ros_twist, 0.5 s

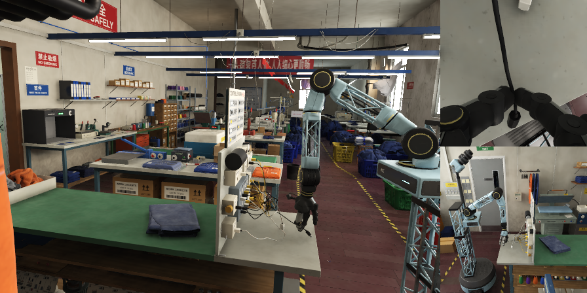R 515 -126 63, 4 -17 -98, -63 -77 11, 0, tips 0 -10 176, 30 95 176, 0 8 179, -30 95 176. Base. Camera 876 1412 702, 4 -99 -15, -100 -5 3

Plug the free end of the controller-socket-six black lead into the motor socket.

twist: {linear: {x: -0.023, y: 0.010, z: 0.004}, angular: {x: 0.00, y: 0.00, z: 0.09}}
gripper: {position: 0.000}
thumb: {thumb_x: 0.000, thumb_y: 0.000, thumb_z: 0.000}
index: {index_x: 0.000, index_y: 0.000, index_z: 0.000}
middle: {middle_x: 0.000, middle_y: 0.000, middle_z: 0.000}
ring: {ring_x: 0.000, ring_y: 0.000, ring_z: 0.000}
cmd_vel: {linear: {x: 0.000, y: 0.000}, angular: {z: 0.000}}
